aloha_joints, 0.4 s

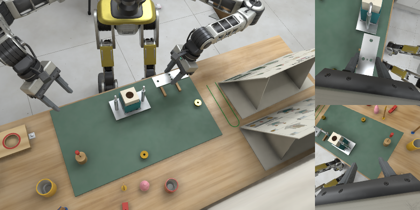R joints 90 57 -69 87 -76 84 -28, 526 -250 191, 26 45 -85, 87 -50 0, 64. L joints 88 59 -81 120 -82 72 -13, 403 142 101, 12 -41 -90, -96 -29 0, 48. Torso joints 323. Base. Camera 949 -64 959, -44 14 -89, 12 99 10
[1.536, 1.025, -1.413, 2.087, -1.428, 1.260, -0.220, 0.44, 1.575, 0.988, -1.202, 1.511, -1.321, 1.459, -0.493, 0.58, 0.323, 0.000, 0.000, 0.000]

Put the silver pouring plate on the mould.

[1.683, 0.769, -1.376, 1.893, -1.338, 1.361, -0.119, 0.34, 1.571, 0.990, -1.203, 1.513, -1.321, 1.456, -0.494, 0.58, 0.325, 0.000, 0.000, 0.000]
